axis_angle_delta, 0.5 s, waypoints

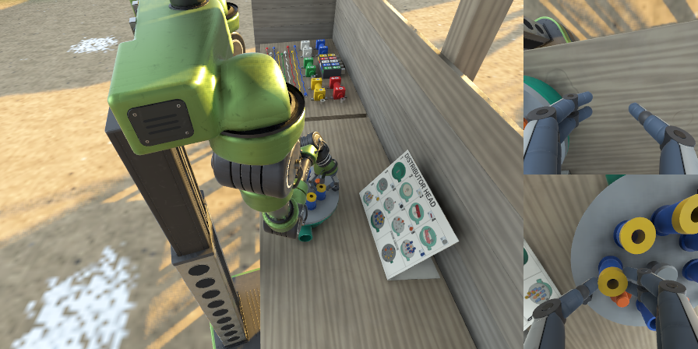R 403 146 982, -4 3 -100, -87 48 5, 32, tips 0 -24 144, 12 25 146, -12 25 147. L 336 492 967, -1 -1 -100, 48 88 -1, 50, tips 0 34 146, 12 -33 146, -12 -33 147. Base. Camera 16 -561 1888, 13 68 -72, 96 -26 -7

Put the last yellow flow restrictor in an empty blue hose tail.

right position: -0.1 -0.6 3.3; rotation: -0.76 -0.65 0.04 0.6; gripper: 6.4; thumb: 0.0 -1.7 0.1; index: 0.0 1.5 0.0; middle: 0.0 1.5 0.0
left position: 0.0 0.0 0.1; rotation: 0.82 -0.58 0.01 0.1; gripper: 5.1; thumb: 0.0 0.0 0.0; index: 0.0 -0.1 0.0; middle: 0.0 -0.1 0.0
base: 0.0 0.0 0.0
